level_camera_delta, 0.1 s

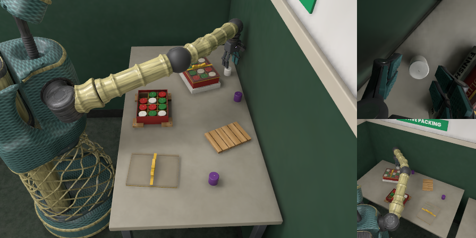R 320 1010 1490, 2 100 0, -86 2 -51, 62. Base. Camera 1098, 1 71 71, 100 -1 0

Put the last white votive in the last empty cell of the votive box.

R500502501500499501500 B500500500
